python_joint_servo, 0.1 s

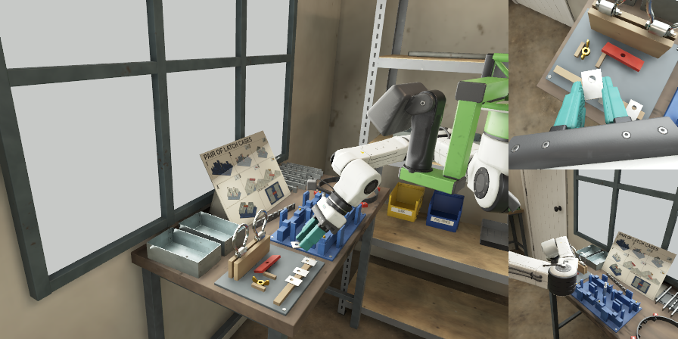R joints 53 88 -97 130 -114 53 31, 712 163 123, 36 49 -79, 81 -59 0, 27. Torso joints 372. Base. Camera 186 841 630, 69 -64 -34, -67 -74 2
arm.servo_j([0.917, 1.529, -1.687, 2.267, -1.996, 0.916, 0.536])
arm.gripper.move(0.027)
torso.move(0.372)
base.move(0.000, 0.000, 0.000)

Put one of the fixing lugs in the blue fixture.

arm.servo_j([1.024, 1.576, -1.763, 2.168, -1.714, 0.751, 0.065])
arm.gripper.move(0.000)
